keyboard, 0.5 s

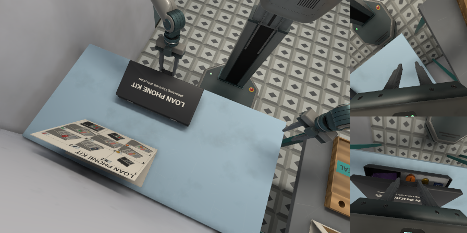R -16 781 506, -11 97 -24, 92 0 -40, 60. L 557 779 178, -7 100 0, 63 4 -77, 44. Base. Camera 903, 3 95 31, 100 -3 0

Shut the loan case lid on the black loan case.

R> d4 f45 w8 k1 j1 x4
